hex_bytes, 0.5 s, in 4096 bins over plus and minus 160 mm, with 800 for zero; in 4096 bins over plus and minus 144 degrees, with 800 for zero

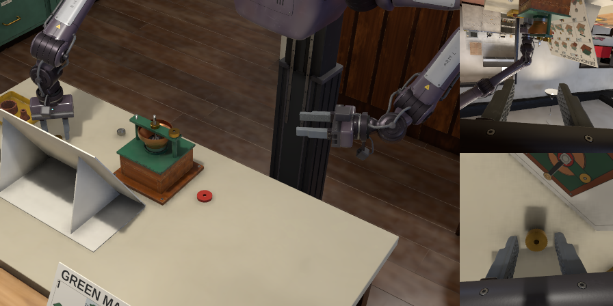R -450 1177 1498, 0 100 0, -98 0 -18, 44. L 205 972 1303, -97 12 21, -21 0 -98, 53. Base. Camera 1200, 2 63 77, 100 -3 0

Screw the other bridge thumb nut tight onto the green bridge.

8027FB84C8017FE7FFDA480080080080080080085C800800800
